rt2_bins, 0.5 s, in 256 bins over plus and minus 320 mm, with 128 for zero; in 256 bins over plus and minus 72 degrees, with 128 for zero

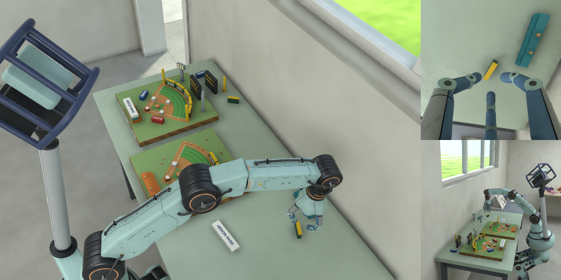R 536 -258 82, -5 4 -100, 82 -56 -7, 40, tips 0 -28 147, 24 14 146, -24 14 147. Base. Camera -77 -582 1154, 41 54 -74, 79 -61 -1

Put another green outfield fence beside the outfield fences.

0 128 128 120 128 128 128 184 128 128 128 128 128 128 128 128 128 128 128 128
